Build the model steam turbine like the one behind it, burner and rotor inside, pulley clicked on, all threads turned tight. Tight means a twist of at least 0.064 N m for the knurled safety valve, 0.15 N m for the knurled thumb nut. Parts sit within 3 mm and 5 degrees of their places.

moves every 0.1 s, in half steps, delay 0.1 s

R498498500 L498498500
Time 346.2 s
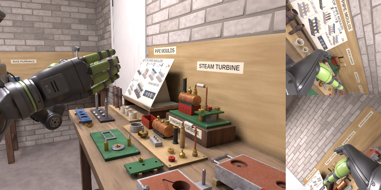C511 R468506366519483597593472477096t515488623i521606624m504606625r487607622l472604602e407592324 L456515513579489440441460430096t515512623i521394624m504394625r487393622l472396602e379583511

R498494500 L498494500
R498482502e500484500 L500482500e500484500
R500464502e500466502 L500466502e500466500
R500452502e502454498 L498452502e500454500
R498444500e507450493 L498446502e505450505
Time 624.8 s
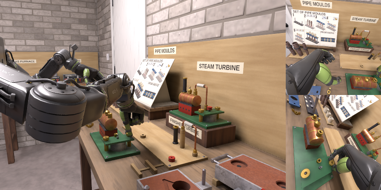C511 R486571436501600502534498594000t504536624i527557626m506545570r490541563l479539556e460526338 L445538501545577454429500430062t515492624i521415625m504414626r487414622l472412609e346542535

Rt510505498i495494497
Rt510506498i494494497
Rt511507498i495493497
Rt510508497i495492497
Rt509509497i496491497
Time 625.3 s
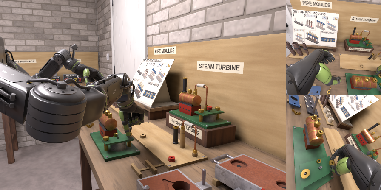C511 R486571436501600502534498594006t511532625i519561626m506545570r490541563l479539556e460526338 L444538501545577454429499430062t515492624i521415625m504414626r487414622l472412609e346542535

Rt508510497
Rt504499500i499501500
Rt502496500i499504500
Rt501495500i499504500
Rt496497500i503503500
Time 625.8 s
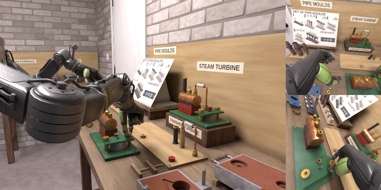C511 R486571436501600502534498594012t516528625i515565626m506545570r490541563l479539556e460526338 L444538501545577454429500430062t515492624i521415625m504414626r487414622l472412609e346542535

Rt490500500i509500500
Rt486505500i513496500
Rt487507500i512494500
Rt494508499i505493499
Rt502509499i498491498
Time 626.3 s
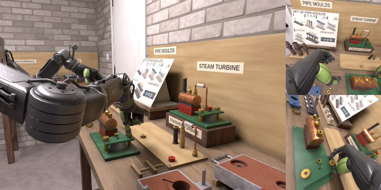C511 R486571436501600502534498594006t501531625i529561626m506545570r490541563l479539556e460526338 L444538501545577454429500430062t515492624i521415625m504414626r487414622l472412609e346542535

Rt508510499i494489498
Rt509506500i495492498
Ri496494498
Rt509505499
Rt510506499i496494498
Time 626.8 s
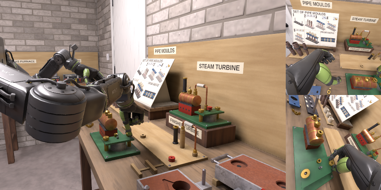C511 R486571436501600502534498594000t504535625i526557626m506545570r490541563l479539556e460526338 L444538501545577454429500430062t515492624i521415625m504414626r487414622l472412609e346542535

Rt510506498i495494497
Rt510507498i494494497
Rt510508497i494493497
Rt510509497i495492497
hold
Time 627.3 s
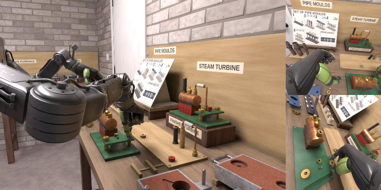C511 R486571436501600502534498594006t511532625i518561626m506545570r490541563l479539556e460526338 L444538501545577454429500430062t515492624i521415625m504414626r487414622l472412609e346542535

Rt504499500i498500500
Rt503497500i500503500
Rt502495500i499504500
Rt499496500i501503500
Rt492499500i506501500
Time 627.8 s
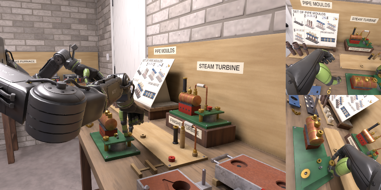C511 R486571436501600502534498594012t517528625i515565626m506545570r490541563l479539556e460526338 L444538501545577454429500430062t515492624i521415625m504414626r487414622l472412609e346542535

Rt487503500i512497500
Rt486507500i513494500
Rt491508500i508493500
Rt500509500i501492499
Rt506510499i495490498
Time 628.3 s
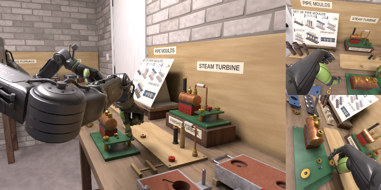C511 R486571436501600502534498594004t501533625i530560626m506545570r490541563l479539556e460526338 L444538501545577454429500430062t515492624i521415625m504414626r487414622l472412609e346542535

Rt508510498i494490497
Rt509505499i496494498
Ri496494497
Rt510505499i496494497
Rt510506498i495494497
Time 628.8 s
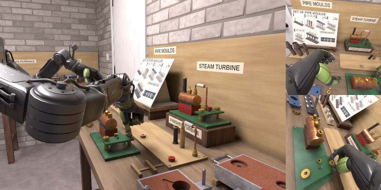C511 R486571436501600502534498594002t505535625i525558626m506545570r490541563l479539556e460526338 L444538501545577454429500430062t515492624i521415625m504414626r487414622l472412609e346542535

Rt510507498i495494497
Rt510507497i494493497
R498498498t510508497i495492497
Rt509509497
hold
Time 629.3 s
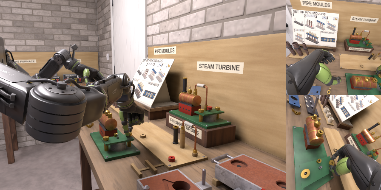C511 R486571436501600502534498594007t513531624i517562626m506545570r490541563l479539556e460526338 L445538501545577454429499430062t515492624i521415625m504414626r487414622l472412609e346542535

Rt503498500i499502500
Rt502495500i499504500
Rt500495500
Rt495497500i504502500
Rt488501500i509499500
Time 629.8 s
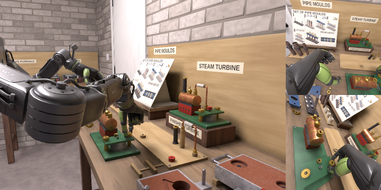C511 R486571436501600502534498594013t516527624i516565626m506545570r490541563l479539556e460526338 L444538501545577454429500430062t515492624i521415625m504414626r487414622l472412609e346542535

Rt486505500i513495500
Rt489508500i510493500
Rt497508500i504493499
Rt504510499i497491498
Rt507510499i494490498
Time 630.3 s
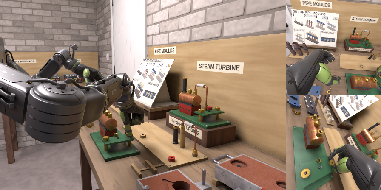C511 R486571436501600502534498594002t502534625i529558625m506545570r490541563l479539556e460526338 L444538501545577454429500430062t515492624i521415625m504414626r487414622l472412609e346542535

Rt508506499i495493498
hold
Rt509505499i496494497
Rt509506498i495494497
Rt510506498i495494497
